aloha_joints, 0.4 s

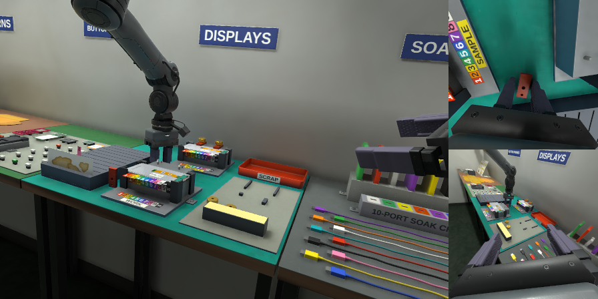R joints -66 48 -24 143 9 6 154, 173 -89 250, 69 68 -26, 72 -58 38, 94. L joints 56 45 -84 53 -61 -8 159, 504 444 13, -1 0 -100, -90 44 1, 34. Torso joints 592. Base. Camera -270 28 316, 93 26 -25, 29 -95 10
[0.974, 0.780, -1.460, 0.920, -1.071, -0.133, 2.771, 0.36, -1.156, 0.842, -0.427, 2.501, 0.159, 0.113, 2.686, 1.00, 0.592, 0.000, 0.000, 0.000]

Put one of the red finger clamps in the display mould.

[0.970, 0.792, -1.457, 0.940, -1.063, -0.140, 2.777, 0.00, -1.157, 0.843, -0.428, 2.501, 0.159, 0.113, 2.686, 1.00, 0.592, 0.000, 0.000, 0.000]
